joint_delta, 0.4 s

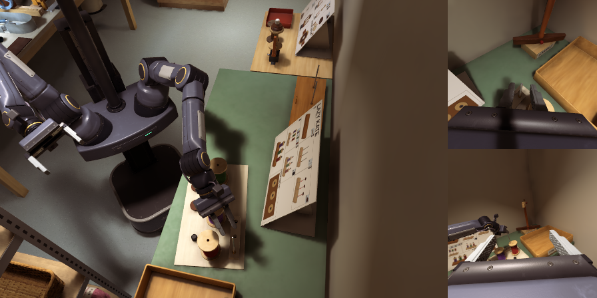R joints 2 -22 -6 135 115 25 42, 432 -220 399, 94 32 -7, 32 -94 -9, 110. L joints -3 64 29 46 106 -44 41, 800 88 196, 72 -1 -70, -1 -100 0, 31. Torso joints 494. Camera 1125 -69 1089, -52 28 -81, 54 84 -6

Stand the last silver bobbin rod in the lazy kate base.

R500501500500500500500500 L501516499487497507497500
